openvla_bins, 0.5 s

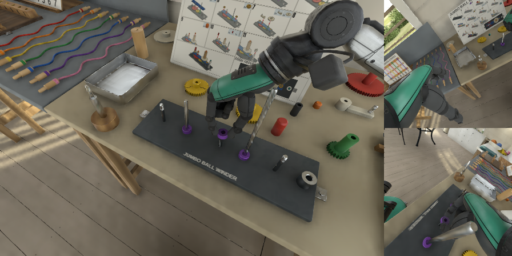R 61 5 362, -5 76 65, -97 -19 15, 8, tips 16 29 124, 16 60 126, 7 44 68, -10 42 60, -21 41 54. L -448 -131 164, 9 64 76, -44 72 -55, 96, tips 15 12 123, 21 -106 124, 4 -106 125, -13 -107 122, -28 -104 102. Base. Head 0 34. Camera 355, 0 -61 -79

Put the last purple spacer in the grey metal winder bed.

128 133 134 129 127 127 0 128 128 128 128 128 128 128 128 128 128 128 128 128 128 128 128 128 128 128 128 128 255 128 128 128 128 128 128 128 128 128 128 128 128 128 128 128 128 128 128 128 128
